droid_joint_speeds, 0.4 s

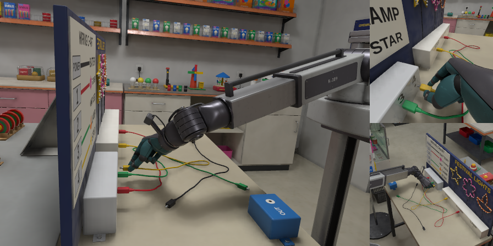R joints -12 75 216 -52 -64 139, 829 21 52, 59 -4 -80, -7 -100 0, 0, tips 16 36 122, 16 61 122, 7 32 73, -8 29 66, -17 30 59. Torso joints 703. Base. Camera 934 773 363, -31 -92 -23, -95 30 7

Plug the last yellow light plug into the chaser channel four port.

[0.00, 0.01, 0.022, 0.01, -0.02, 0.02, 1.00, 0.000, 0.000, 0.000, 0.000, 0.000, 0.000, 0.000, 0.000, 0.000, 0.000, 0.000, 0.000, 0.000, 0.000, 0.000, 0.000, 0.000, 0.000, 0.000]
